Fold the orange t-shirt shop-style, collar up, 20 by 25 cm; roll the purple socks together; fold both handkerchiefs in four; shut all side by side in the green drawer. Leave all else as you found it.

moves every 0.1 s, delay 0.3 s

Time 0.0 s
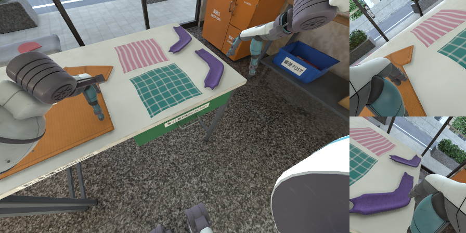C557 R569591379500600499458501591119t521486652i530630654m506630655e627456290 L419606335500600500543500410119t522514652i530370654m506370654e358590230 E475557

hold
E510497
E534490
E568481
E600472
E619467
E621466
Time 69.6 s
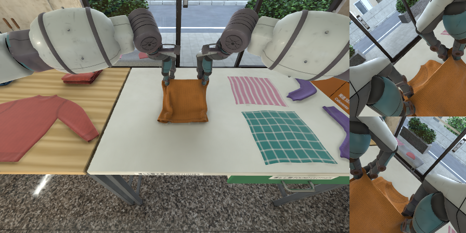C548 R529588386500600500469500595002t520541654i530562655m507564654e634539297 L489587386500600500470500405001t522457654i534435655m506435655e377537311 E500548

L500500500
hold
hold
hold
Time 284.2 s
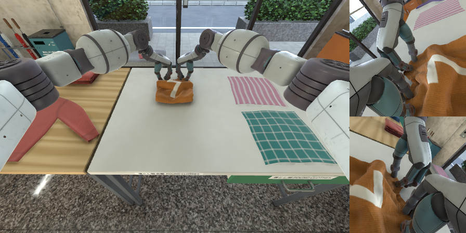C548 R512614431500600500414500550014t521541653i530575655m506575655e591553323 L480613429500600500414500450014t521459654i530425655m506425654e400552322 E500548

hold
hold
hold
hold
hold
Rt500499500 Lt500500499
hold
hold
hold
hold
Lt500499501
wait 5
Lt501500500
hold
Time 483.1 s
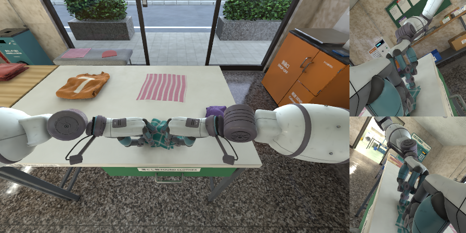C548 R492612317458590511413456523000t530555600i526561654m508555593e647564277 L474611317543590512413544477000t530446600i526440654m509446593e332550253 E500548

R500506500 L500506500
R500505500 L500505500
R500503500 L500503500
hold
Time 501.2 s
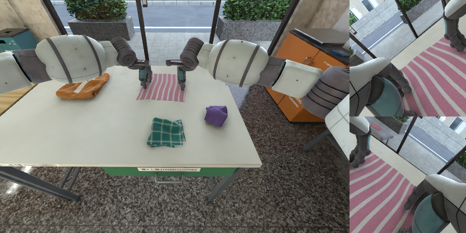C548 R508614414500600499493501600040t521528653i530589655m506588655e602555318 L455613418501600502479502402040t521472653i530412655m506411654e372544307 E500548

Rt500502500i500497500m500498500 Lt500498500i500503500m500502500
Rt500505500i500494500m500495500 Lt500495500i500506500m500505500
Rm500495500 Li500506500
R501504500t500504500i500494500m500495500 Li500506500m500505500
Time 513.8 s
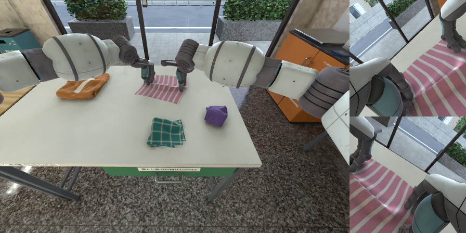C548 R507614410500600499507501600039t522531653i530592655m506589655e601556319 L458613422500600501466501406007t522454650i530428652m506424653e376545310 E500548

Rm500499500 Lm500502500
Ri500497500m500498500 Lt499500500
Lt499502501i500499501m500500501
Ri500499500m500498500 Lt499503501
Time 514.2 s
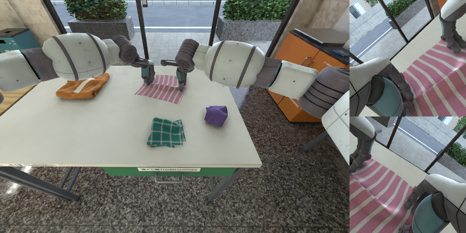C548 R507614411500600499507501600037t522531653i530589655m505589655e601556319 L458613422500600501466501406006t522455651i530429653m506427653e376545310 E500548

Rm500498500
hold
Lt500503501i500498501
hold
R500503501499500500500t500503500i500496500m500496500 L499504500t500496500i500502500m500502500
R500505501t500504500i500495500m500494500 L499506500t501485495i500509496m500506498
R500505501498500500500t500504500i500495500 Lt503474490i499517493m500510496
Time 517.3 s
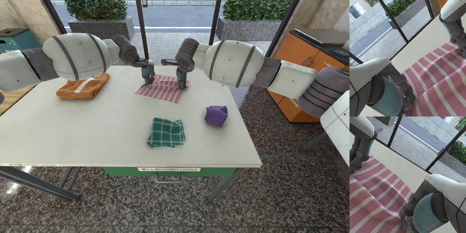C548 R507615411500600497507503600000t520547654i530561654m507562655e600556319 L458613422500600500465501406000t520444650i529434654m506440651e376545311 E500548

Lt505478490
Lt505477490
hold
Li498520491
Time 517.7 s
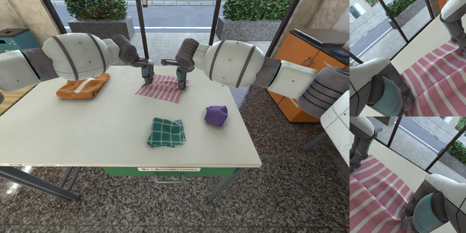C548 R507615411500600497507503600000t520547654i530561654m507562655e600556319 L458613423500600501466501406000t521444650i530435654m506440652e376545311 E500548

Li498521491m500505497
R500504501 L500506500
L500505500m501506497
Lt505477489
hold
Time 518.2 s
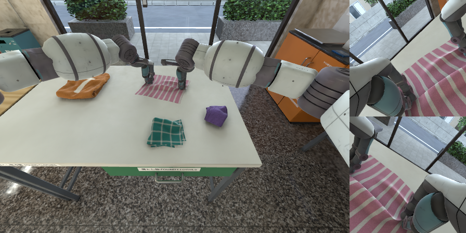C548 R507615411500600497507503600000t520547654i530561654m507562655e600556319 L458613422500600500465501406000t521443650i532436654m506440652e376545311 E500548

Lm500506497
hold
hold
Li498521490
hold
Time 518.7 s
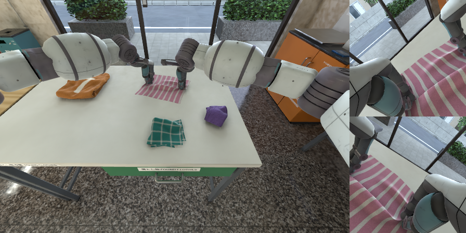C548 R507614411500600497507503600000t520547654i530561654m507562655e600556319 L458613422500600500465500406000t521444650i531435655m507440652e376545311 E500548

hold
hold
Lt506476489
hold
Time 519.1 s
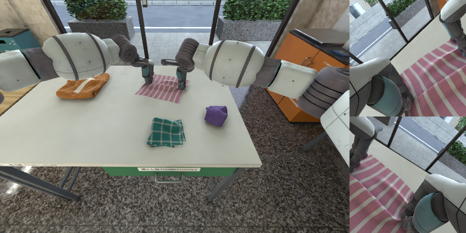C548 R507614411500600498507503600000t520547654i530561654m507562655e600556319 L458613422500600500465500406000t519444651i527434655m506441652e376545311 E500548

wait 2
R501501501 L498503500
R501498500500499500500 L498500499
R501493499 L498495498500499500500i502523490
R500488499501499500500 L499490497500498500500
R501486499 L499487496
R501487498501499500500 L500487496500499501500
R501488499e504491499 L500488496
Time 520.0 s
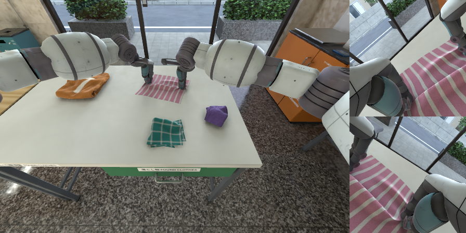C548 R507613410500600497506503600000t520548654i530561654m507562655e601555318 L458612421500600500466500406000t520444650i528434655m506441652e375544309 E500548

R501488499501499500500 L500489497500499500500m501506497
R501490499 L499491498
R500494499500499500500 L499494498499499500500
R500497500
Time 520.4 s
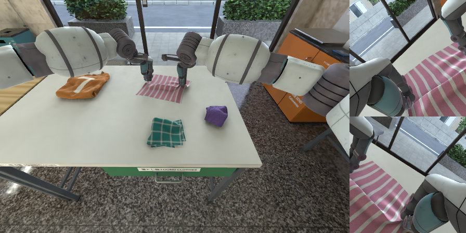C548 R507608410500600499505501600000t520548654i530561654m507562655e602553318 L458607420500600500468500405000t521443650i532435655m506441652e374542309 E500548

L500499500t503483492i497517492m500503498
Lt502490495i498512495m499501499
Lt501497498i499508497m499498501
Lt500501499i500505498m499497501
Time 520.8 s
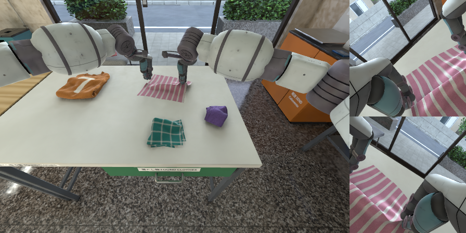C548 R508605409500600500504500600000t520548654i530561654m507562655e603551318 L457604419500600500469500405000t521443650i532435655m507440652e374541309 E500548

L501501500t500507501i500499500m498492503
L502502501500501500500t499517502i501487502m498489502
R500501500 L502503501500502500500t499523502i500480502m499478503
R501501500 L502504502500502500500t500519501i500482500m500485500
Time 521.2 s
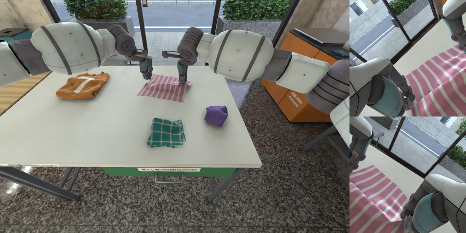C548 R508605409500600499504501600000t520548654i530561654m507562655e603551318 L457604419500600500469499405000t521445650i532435655m506440653e374541309 E500548

R501501499 L503504502500502500500t500510500i498491499m501488500
R501501499500501500500 L504504502500503500500e502499501
R500502500 L504505501500503500500t501500501m501498500
R500502500 L503505501500502500500i500501500
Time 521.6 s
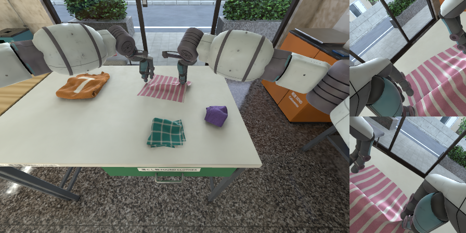C548 R508605409500600499504501600000t520548654i530561654m507562655e603551318 L458605419500600500467499406026t520466652i532418656m504420655e374541309 E500548

L502506501
R501501499 L501506501500501500500i500501499
R501501499 L500507500t500499500
R501501500500501500500 L500506500t501499500i499501499
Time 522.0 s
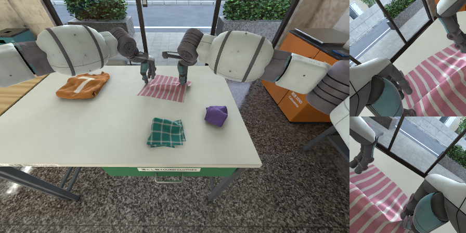C548 R508606409500600499505501600000t520548654i530561654m507562655e603552318 L460607420500600500463499407033t521469653i531415655m505416655e375541310 E500548

R500501500 L500505500m501501500
L500504500
hold
hold
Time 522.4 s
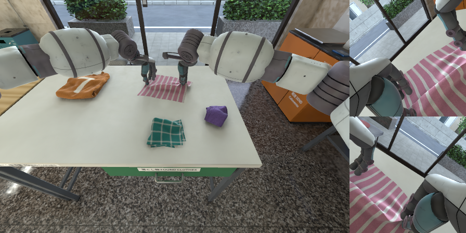C548 R509606409500600499505501600000t520548654i530561654m507562655e604552318 L460609420500600499462499407031t521468653i530417654m505416655e376543310 E500548

hold
L500502500
L500505500
L500507500
L500507500
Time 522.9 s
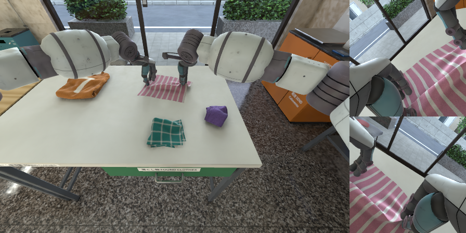C548 R508606409500600499505501600000t520548654i530561654m507562655e604552318 L460610420500600500462499407030t521468653i530417654m506417655e376543310 E500548

L500507500
L499506500
L499506500500500500500
Li500499501m500499500
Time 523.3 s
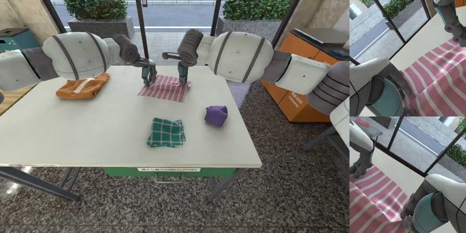C548 R508606409500600499505501600000t520548654i530561654m507562655e604552318 L460613420500600500462499407030t521468653i530417654m506417655e376545310 E500548

Lt500499500
hold
R500501501
Lt500498500i500501500m500502500
Lt500495500i500505500m500505500
hold
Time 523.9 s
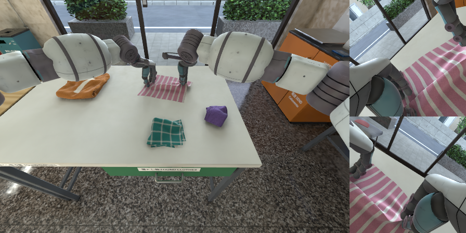C548 R508606409500600499505501600000t520548654i530561654m507562655e604552318 L460613421500600501462501407030t522468653i530418655m506417654e376545310 E500548

Lt500495500i500505500m500505500
Lt500495500i500505500m500505500
Lt500494500i500505500m500505500
L500506500t500494500i500505500m500505500
Lt500492499i500505500m500505500
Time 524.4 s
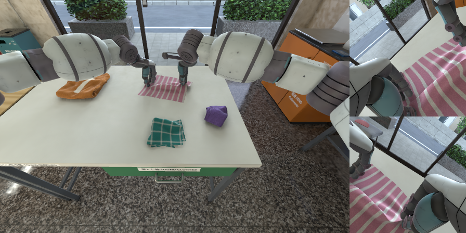C548 R508606409500600499505501600000t520548654i530561654m507562655e604552318 L460613421500600500462500407022t522465653i530423655m506422654e376545310 E500548

Lt500491499i500505500m500505500
Lt500491499i500505500m500505500
Li500506500m500505500
Lt500494500i500506500m500505500
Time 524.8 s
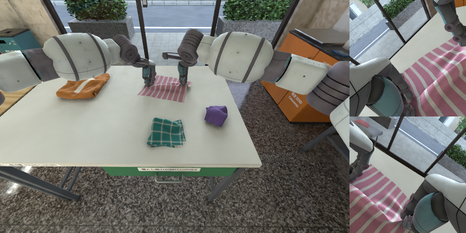C548 R508606409500600499505501600000t520548654i530561654m507562655e604552318 L460613420500600500462499407014t521463654i530429655m506428655e376545311 E500548

Lt500494500i500506500m500505500
Lt500494500i500505499m500505500
Lt500493500
Lt500492499
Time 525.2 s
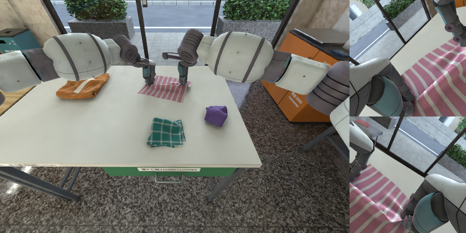C548 R508606409500600499505501600000t520548654i530561654m507562655e604552318 L460613421500600500462500407000t521455654i530434655m506434655e376545310 E500548

Lt501491497i500505498m500503498
Lt502478492i499514495m500507497
Lt504468486i498521491m501510495
Lt505465484i498523489m501510494
